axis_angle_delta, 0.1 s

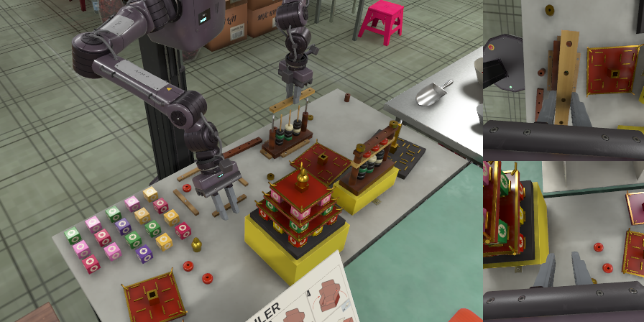R 550 -557 990, 46 -17 -87, -35 -94 0, 26. L 485 -44 1016, 0 0 -100, 93 -36 0, 21. Base. Camera 933 -1152 1812, -37 64 -67, 86 50 0

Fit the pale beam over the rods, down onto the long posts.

right position: -0.2 -4.0 -3.3; rotation: -0.66 -0.70 -0.28 0.2
left position: -0.3 -0.6 -0.2; rotation: 0.50 0.27 0.82 0.3; gripper: 0.0
base: 0.0 0.0 0.0
